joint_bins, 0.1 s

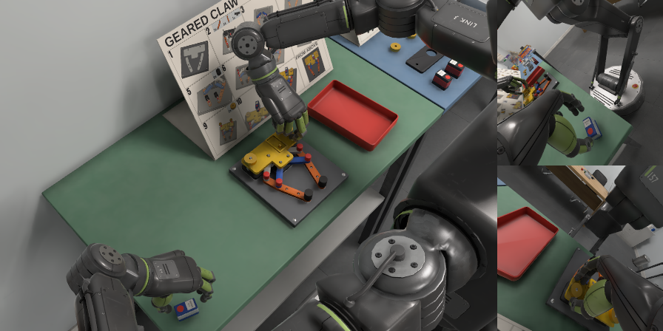R joints 84 8 -105 57 121 -99 -133, 448 -56 66, -1 0 -100, -100 -2 1, 31, tips 15 23 124, 24 70 125, 6 70 125, -10 40 66, -22 39 60. L joints 71 83 -92 103 122 -75 -101, 306 363 62, -2 0 -100, 35 94 0, 50, tips 15 -14 124, 24 -79 125, 6 -79 125, -10 -40 66, -21 -39 60. Torso joints 381. Base. Camera 16 492 915, 40 -40 -82, -70 -71 0

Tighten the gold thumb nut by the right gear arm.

128 128 128 128 128 128 128 83 128 128 128 128 128 128 128 128 128 128 128 128 128 128 128 128 128 128 128 128 128 128 134 128 128 128 128 128 128 128 128 128 128 128 128 128 128 128 128 128 128 128
